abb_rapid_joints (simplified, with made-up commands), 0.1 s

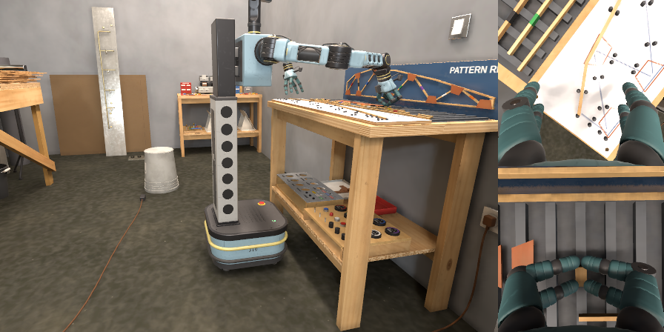R joints 81 39 -81 68 -109 70 -60, 665 -268 864, 38 0 -93, 0 -100 0, 0, tips 19 -9 108, 19 8 107, -19 11 109, -19 -11 109. L joints 79 93 -77 130 -82 72 -106, 390 288 912, 21 -28 -94, -80 -60 1, 112, tips 19 66 131, 19 -66 131, -19 -66 131, -19 66 131. Torso joints 621. Base. Camera -354 -1561 998, 23 93 -28, 97 -24 0
T_ROB_R: MoveAbsJ [80.5,39.0,-81.4,67.7,-108.8,70.1,-59.7], v10, fine, tool0;
T_ROB_R: g_MoveTo 0.5;
T_ROB_R: Set_thumb [18.6,-8.7,107.6];
T_ROB_R: Set_index [18.6,8.0,106.9];
T_ROB_R: Set_middle [-18.6,11.1,108.8];
T_ROB_R: Set_ring [-18.6,-11.0,108.6];
T_ROB_L: MoveAbsJ [78.9,93.2,-76.9,130.4,-82.4,71.6,-106.4], v10, fine, tool0;
T_ROB_L: g_MoveTo 111.7;
T_ROB_L: Set_thumb [18.6,66.2,131.0];
T_ROB_L: Set_index [18.6,-66.3,130.9];
T_ROB_L: Set_middle [-18.6,-66.1,130.9];
T_ROB_L: Set_ring [-18.6,66.3,130.9];
Set_torso [620.7];
Set_base [0.0,0.0,0.0];

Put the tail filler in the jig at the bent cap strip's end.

T_ROB_R: MoveAbsJ [81.1,39.2,-81.2,68.1,-108.6,70.8,-59.8], v30, fine, tool0;
T_ROB_R: g_MoveTo 0.4;
T_ROB_R: Set_thumb [18.6,-8.5,107.6];
T_ROB_R: Set_index [18.6,8.8,107.8];
T_ROB_R: Set_middle [-18.6,8.3,107.8];
T_ROB_R: Set_ring [-18.6,-8.1,107.5];
T_ROB_L: Set_thumb [18.6,66.5,130.9];
T_ROB_L: Set_index [18.6,-66.0,130.6];
T_ROB_L: Set_middle [-18.6,-65.6,130.7];
T_ROB_L: Set_ring [-18.6,65.7,130.7];
Set_base [-0.1,0.0,0.0];
